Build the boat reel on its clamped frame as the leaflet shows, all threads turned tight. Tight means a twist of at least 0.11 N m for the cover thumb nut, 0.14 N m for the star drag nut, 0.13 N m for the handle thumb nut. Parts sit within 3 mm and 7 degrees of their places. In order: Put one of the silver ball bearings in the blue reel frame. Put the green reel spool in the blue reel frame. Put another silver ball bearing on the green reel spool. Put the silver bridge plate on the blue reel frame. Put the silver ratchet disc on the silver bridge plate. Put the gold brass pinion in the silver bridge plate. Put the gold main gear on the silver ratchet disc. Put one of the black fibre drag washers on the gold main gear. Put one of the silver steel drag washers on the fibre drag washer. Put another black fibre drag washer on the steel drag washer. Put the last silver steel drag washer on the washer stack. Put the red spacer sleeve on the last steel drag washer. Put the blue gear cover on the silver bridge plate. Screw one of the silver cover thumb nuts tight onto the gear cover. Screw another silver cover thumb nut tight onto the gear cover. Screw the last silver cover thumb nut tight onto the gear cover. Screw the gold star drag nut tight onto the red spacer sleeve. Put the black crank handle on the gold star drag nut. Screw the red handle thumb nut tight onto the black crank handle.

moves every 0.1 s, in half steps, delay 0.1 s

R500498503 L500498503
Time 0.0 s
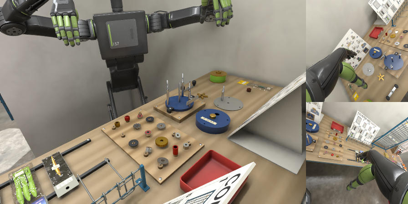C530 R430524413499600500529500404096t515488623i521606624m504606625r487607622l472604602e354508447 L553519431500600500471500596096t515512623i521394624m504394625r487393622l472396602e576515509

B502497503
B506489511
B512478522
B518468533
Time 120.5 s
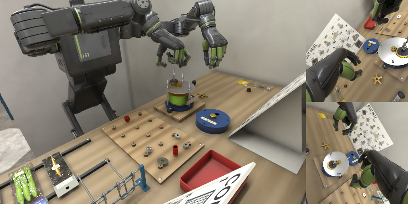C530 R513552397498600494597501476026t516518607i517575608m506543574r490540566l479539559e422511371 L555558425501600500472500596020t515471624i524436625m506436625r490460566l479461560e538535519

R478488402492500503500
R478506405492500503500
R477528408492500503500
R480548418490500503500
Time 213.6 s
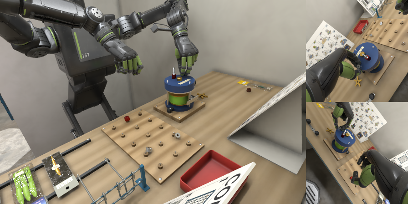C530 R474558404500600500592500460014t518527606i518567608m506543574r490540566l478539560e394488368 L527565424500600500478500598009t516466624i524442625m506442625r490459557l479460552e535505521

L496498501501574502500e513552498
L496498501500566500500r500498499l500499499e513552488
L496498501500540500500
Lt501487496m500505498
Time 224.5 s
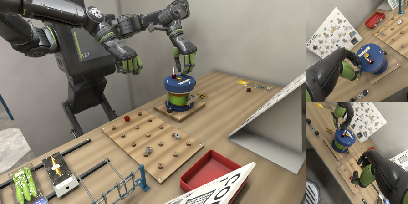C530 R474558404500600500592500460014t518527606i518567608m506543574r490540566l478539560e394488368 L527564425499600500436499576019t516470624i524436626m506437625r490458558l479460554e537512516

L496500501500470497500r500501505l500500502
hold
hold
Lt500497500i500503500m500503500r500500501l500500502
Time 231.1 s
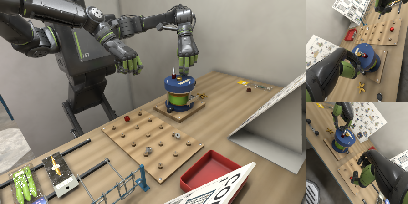C530 R474558404500600500592500460014t518527606i518567608m506543574r490540566l478539560e394488368 L527565424501600500503500600006t522464623i523441625m505444624r490457556l478458551e537519523

L494494499t500503500i499497500m500497500
L496488501t500504500i500495500m500495500
L497478500500502500500t499504500i499495500m500496500
L498470501500506500500i500497500m500496500r500500501l500500501
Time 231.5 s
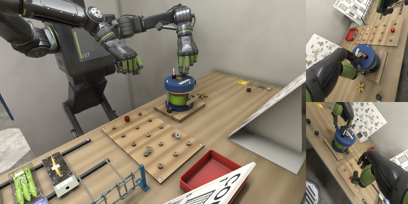C530 R474558404500600500592500460014t518527606i518567608m506543574r490540566l478539560e394488368 L527564424500600500501500600012t522467624i523438625m505441624r490458556l478458551e537519523

L498474501t496503500m501496501r500501504l500501504
Lt495502500i501499500r500501503l500501503
Lt495502501m501497501r500501506l501502505
Ll500500503
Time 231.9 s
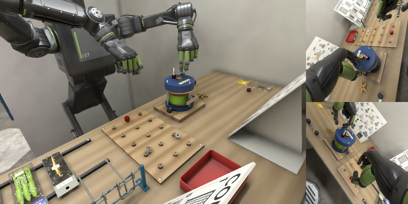C530 R474558404500600500592500460014t518527606i518567608m506543574r490540566l478539560e394488368 L527559424500600500503500600020t519470624i523435625m505436625r490459559l478459554e537518523

Lt498502500i500499500m501498500r500500504l500500503
R486492491 L493486490501494502500i500499500l500500502
R470484475 L484470475501484504500r500500502
R449474458 L474458454501476509500e502466452
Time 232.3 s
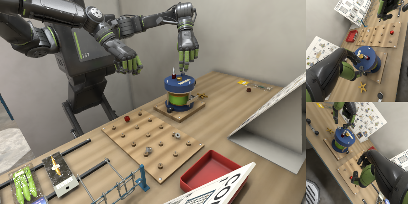C530 R473558404500600500592500460014t518527606i518567608m506543574r490540566l478539560e392488368 L527559424499600500502500600024t516472624i524434625m506434625r490459564l478460558e537517522

R433468442 L464452437503470510500r500500502l501500501
R425464438 L456460423501462512500
R424462436 L455474414499454516500l500501501
R427464437498500501500e390530506 L455486411497452517500e487468408
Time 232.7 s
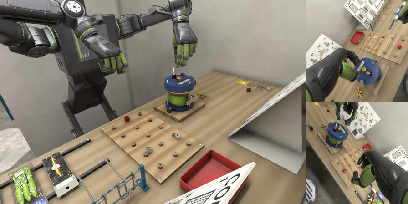C530 R460552392500600501592500460014t518527606i518567608m506543574r490540566l478539560e372491364 L520550411491600500479498598024t515473624i524433625m507434625r490459566l479460559e537509508

R430466442e402532512 L455496414496454515500e479472406
R442470454e422532512 L453510415496456515500e476482406
R458478466e447526509 L454524417493456515500e472492407
R479486481 L459540423492456513500e472504414
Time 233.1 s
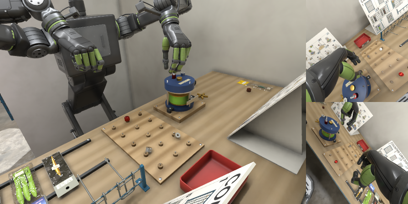C530 R445545380500600500592500460014t518527606i518567608m506543574r490540566l478539560e350498366 L510549391480598494448494585024t515473624i524433625m507434625r490459566l478461560e533504487

R493494493 L461552429488454514500e470514418
L464562437488452514500
R501498504 L466570443487454512500
L467574447487456512500
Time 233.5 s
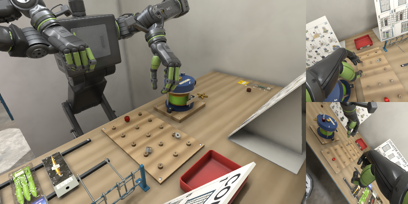C530 R443544377500600500592500460014t518527606i518567608m506543574r490540566l478539560e347500367 L501560374474595480423492563025t515473624i524433625m507433625r490459566l478461560e526506469

L468576449487458512500
L470574452488458511500e456546433
L471574454490460510500
L475558462490468507500
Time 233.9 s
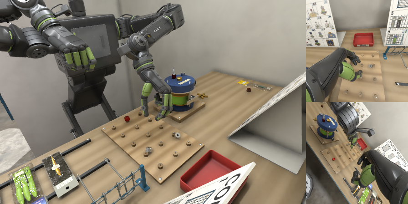C530 R443544377500600500592500460014t518527606i518567608m506543574r490540566l478539560e347500367 L494577362475590464407489536025t515473624i524433625m507433625r490459566l478461560e518516454

L484542475494476505500
L492522489495486504500
hold
L500498503
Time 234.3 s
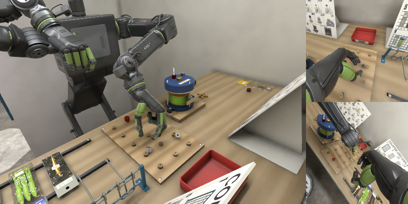C530 R442544377500600500592500460014t518527606i518567608m506543574r490540566l478539560e347500367 L491587354479587456403486519025t515473624i524433625m507433625r490459566l478461560e511524446

hold
hold
hold
hold
R501498504
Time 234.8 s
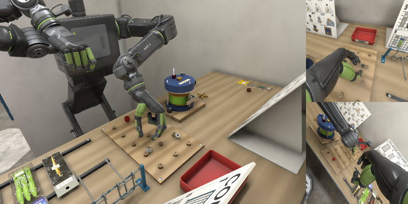C530 R443544377500600500592500460014t518527606i518567608m506543574r490540566l478539560e347500367 L490587354479587455403486519025t515473624i524433625m507433625r490459566l478461560e511525446

R504498505 L502496503
R504498505
hold
hold
L504512495
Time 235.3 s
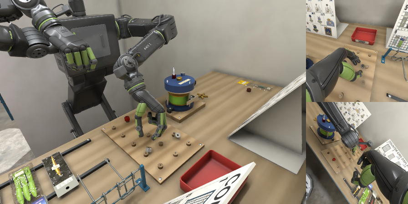C530 R443544377500600500592500460014t518527606i518567608m506543574r490540566l478539560e347500367 L491587354479587455403486519025t515473624i524433625m507433625r490459566l478461560e511525446

L506524488
L505528484
L501526484
L499522488497498500500
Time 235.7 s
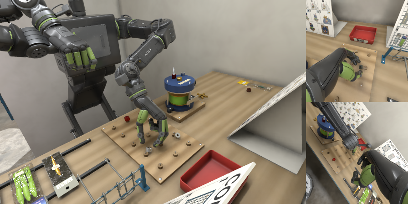C530 R443544377500600500592500460014t518527606i518567608m506543574r490540566l478539560e347500367 L492592351479587455403486519025t515473624i524433625m507433625r490459566l478461560e509528445

L495514494
L497508500500500500500m500499501
Lm500498502
Lm500497502
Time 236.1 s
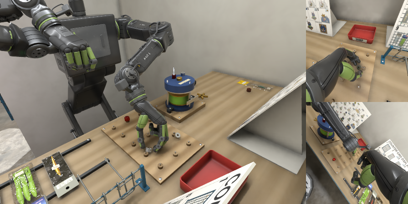C530 R443544377500600500592500460014t518527606i518567608m506543574r490540566l478539560e347500367 L492595350480587454403487518024t515473624i524433625m507435624r490459566l478461560e508531443

Lm499496503
Lt500496500i500506500m500502502
Lt500498500i500502500m500498502
Lt500491498i499504499m500502500r500500498l501500499
Lt501482495i499508497m499507498r500500497l501500497
Lt502477492i498511497m499510497
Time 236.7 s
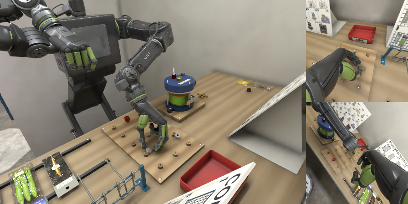C530 R443544377500600500592500460014t518527606i518567608m506543574r490540566l478539560e347500367 L492595350480587454403487518018t515469624i524437625m507437624r490459566l478461560e507531443

Li498511496r500500497l501500497
L498502504i498512496m500507498r500500497l501499497
L498498504m500508498e498496497
L498492504m500510496r500500497l500500498e498488497
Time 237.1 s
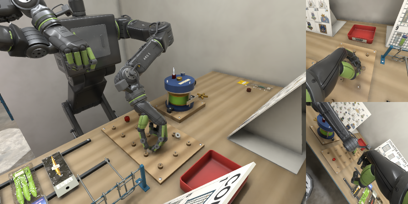C530 R443544377500600500592500460014t518527606i518567608m506543574r490540566l478539560e347500367 L492595349480587454403487519005t516461622i523441624m506440624r491460562l479461556e507531443

L498484504t501486495m499511495l500500498
L500476503t500489496i498509497m499510495r499500497l500500498
L502476503t499493498i499507498m500508496r499499497l500499498
L501478504
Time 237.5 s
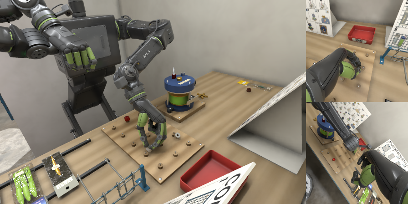C530 R443544377500600500592500460014t518527606i518567608m506543574r490540566l478539560e347500367 L491592349479587455403487519004t516460622i523441624m505440624r490460559l479460553e507528443

L500486503i499506498l500499499
Lt500491497r500499499l500499499
Lt500489497m500508497
hold
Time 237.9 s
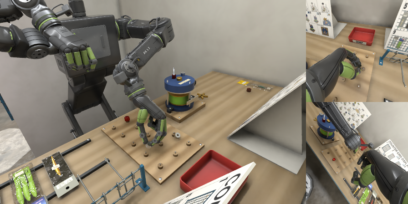C530 R443544377500600500592500460014t518527606i518567608m506543574r490540566l478539560e347500367 L491590350479587455403486519005t516462622i523442624m506441624r490459557l478459551e508527443

Li499506498r500498499
L501496502506502495500e494508495
L502492499514506492500m499509495e485514489
L502492496521508488500e472516478
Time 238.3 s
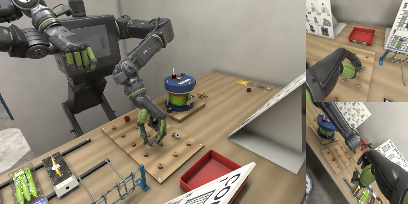C530 R443544377500600500592500460014t518527606i518567608m506543574r490540566l478539560e347500367 L491589349480588457403487519005t516461623i524442624m507440625r490457556l478459551e507527443

L502492496528510484500i499507498m499510495e461514474
L501488494530510483500e453512472
Re497502500 L503488493531510482500e444518471
L504492495529512482500t500487495m500510495e441516466
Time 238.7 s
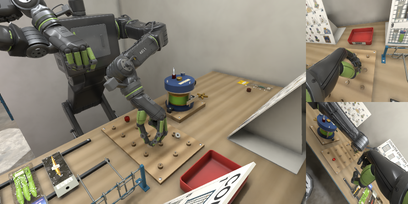C530 R443544377500600500592500460014t518527606i518567608m506543574r490540566l478539560e347499367 L492588348487596476403493524005t516461623i524443625m506441625r490457556l478459551e500530438

L502494496527512483500i498507498e439514470
L502486496522508486500t499489496i498506498
L500494500516504491500
L501498502506502495500
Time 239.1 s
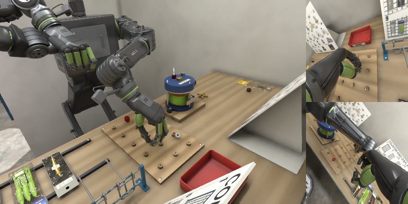C530 R443544377500600500592500460014t518527606i518567608m506543574r490540566l478539560e347499367 L493587347498600497405499531004t516461623i524443625m506441625r490457556l478459551e488532432

hold
L501498504
hold
L500496503
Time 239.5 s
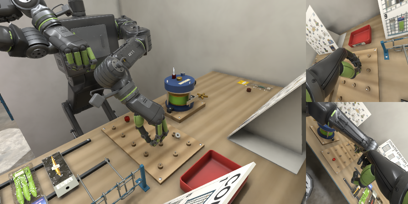C530 R443544377500600500592500460014t518527606i518567608m506543574r490540566l478539560e348499367 L493587347500600500405500532004t516461623i523442625m506441625r490457556l478459551e485532431

hold
hold
hold
R486494491 L497498507496506495500
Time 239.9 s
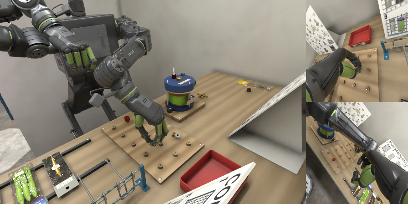C530 R443544377500600500592500460014t518527606i518567608m506543574r490540566l478539560e348500367 L493586347500600500405500532004t516461623i523442625m506441625r490457556l478459551e485532431

R468492476 L497500510492514489500e535512514
R454488464 L495502514487520485500e551518522
R449488458 L492502516483524483500e555522524
R456490463 L492502516481526481500e550532528
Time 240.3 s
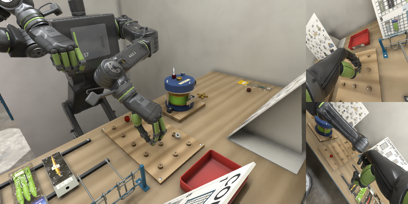C530 R436542371500600500592500460014t518527606i518567608m506543574r490540566l478539560e341504368 L493587349508599492410511542005t516461623i523443625m506441625r490457556l478459551e492534434

R468490476 L492504516483526480500t499488496i499507497m499511494e541542529
R486492488 L495502516483526480500t498490496e537540530
L496506518483526480500t499488495e535540531
L495504516481526481500t500485494i498508497m500510495e532536531
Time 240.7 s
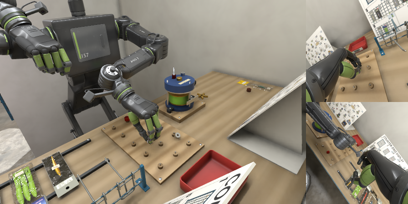C530 R430541366500600500592500460014t518527606i518567608m506543574r490540566l478539560e334510371 L491588351520595477423530556003t514461623i524443625m505443623r490457556l478459551e502542441

L492506516481526481500t501488496i498507498m500509496e530528530
L492506516483528480500t501491497i498508497m501505498e530512528
L492504516483528480500t502492498i498512496m501500501
L493504517481526481500t503493498i499509497m500498502l500499500
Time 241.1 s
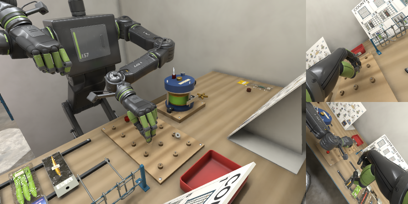C530 R430541366500600500592500460014t518527606i518567608m506543574r490540566l478539560e334510371 L490589354527587460442549565000t514458622i524441626m506450620r490457556l478459551e510547448

L495504516481526481500t503492497
R501498504 L496506515484524482500t502494498m500498502
L497506512487520485500t502498499i498506498m500496502
L497506510490514490500t501501500i498505498
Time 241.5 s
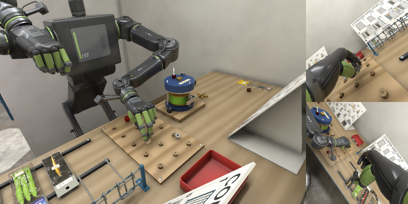C530 R430541366500600500592500460014t518527606i518567608m506543574r490540566l478539560e334510371 L489591356530577444462563567000t514457622i525441626m506449622r490457556l478458551e515549454

L499510506t501500500
L500512503497502500500t501498499i499506498
L500516503t501495499i499507498m501498501
Lt501494498m501499501
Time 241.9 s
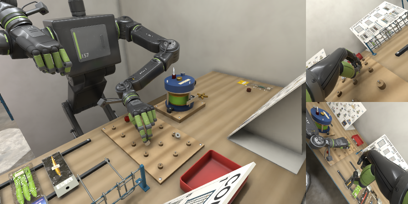C530 R430541366500600500592500460014t518527606i518567608m506543574r490540566l478539560e334510371 L489593356530574440467567566000t515459622i524441626m505448622r490457556l478458551e516551456

L500502503500500500500
hold
Lt501496499m500499501
Lt501498499i498506498m500498501
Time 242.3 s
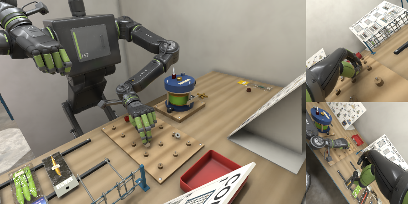C530 R430541366500600500592500460014t518527606i518567608m506543574r490540566l478539560e334510371 L489594357530574440467567567000t515458622i524441626m506447623r490457556l478458551e516552456

L501500502
L501502502t500498499i499505498
hold
Lt501497499i499506498
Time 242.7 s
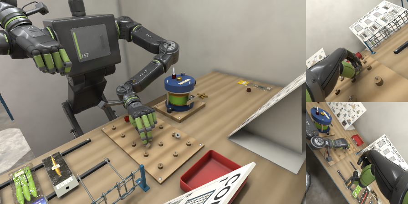C530 R430541366500600500592500460014t518527606i518567608m506543574r490540566l478539560e334510371 L489595356530574440467567567000t515459622i524441626m506448622r490457556l478458551e516553456

Lt501496499m500499501
Lt501495499i498507498
hold
L500500503
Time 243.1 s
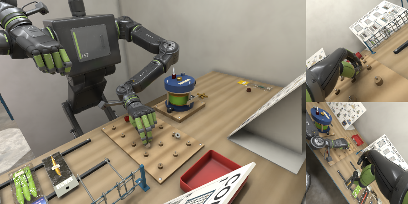C530 R430541366500600500592500460014t518527606i518567608m506543574r490540566l478539560e334510371 L489595356530574440467567567000t515459623i524441626m506448623r490457556l478458551e516553456

L500502503t501497499i499506498m500498501e498498497
Lt501499499i499505498m500497501e499492496
R500498503 Lt501500500r500501501l501501501
Lt500501500i499504498m500497501r500501502
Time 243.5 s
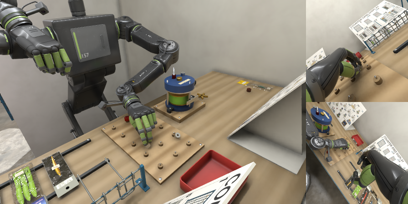C530 R430541366500600500592500460014t518527606i518567608m506543574r490540566l478539560e334510371 L489595356530574440467567566000t515459623i524441626m506447623r490457556l478458551e516552455

Lt500498500i499505499m500498501
Lt501496499i499506499m500499501l500500501
Lt501500500i499503499m501496501r500501502l500500501
Lt500509501i499497499m501491502r500501505l501503503
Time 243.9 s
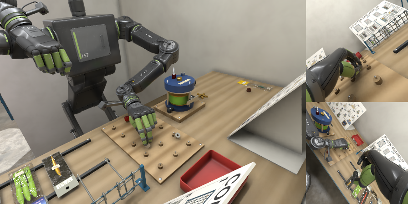C530 R430541366500600500592500460014t518527606i518567608m506543574r490540566l478539560e334510371 L489595356530574440467567566000t515459623i524441626m506446623r490458558l478459552e516552455

Lt500514502i500493500m501488502r500501504l500501504
Lt499514502i500493500m500488502r500503504l500501503
Lt499515502i500495500r500502504l500500502
Lt499515502m500498500r500501503l500500502
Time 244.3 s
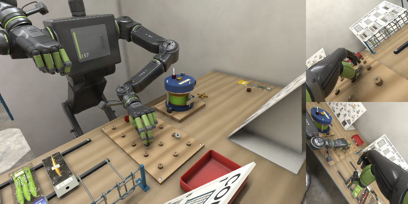C530 R430541366500600500592500460014t518527606i518567608m506543574r490540566l478539560e334510371 L489595356530574440467567566015t515464623i524434626m506434625r490460563l478460556e516552455

Lt499516502
L499504506t499517502r500499501l500500502
L497502510t499518503
L495496516t499519503
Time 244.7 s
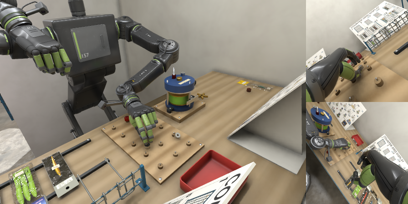C530 R430541366500600500592500460014t518527606i518567608m506543574r490540566l478539560e334510371 L489594356530574439467568566020t515467622i524433625m507433625r490460566l478461558e516552455

L492488520t500518503l501500501
L494480519t499517502
L498476511505498504500
L501474502510496507500
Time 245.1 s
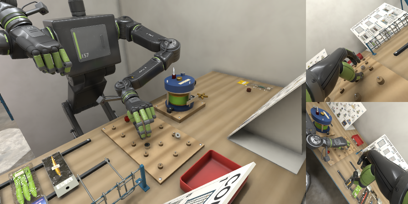C530 R430541366500600500592500460014t518527606i518567608m506543574r490540566l478539560e334510371 L487591360529575440467567567034t515482625i524433625m507433625r490460566l479461559e517551456

L504476495518492511500t500496500
L504484492523490515500t501489499e494468482
L505488489527488517500t501488499
L506488488529488519500
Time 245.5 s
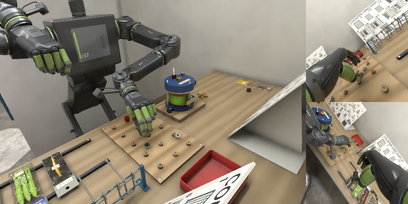C530 R430541366500600500592500460014t518527606i518567608m506543574r490540566l478539560e334510371 L488588359525585454457553573031t515479625i524433625m507433625r490460566l479461559e517545454

L506488488529488519500t500496500
L507490490529488519500
L506492491529490519500
L506492491529490519500
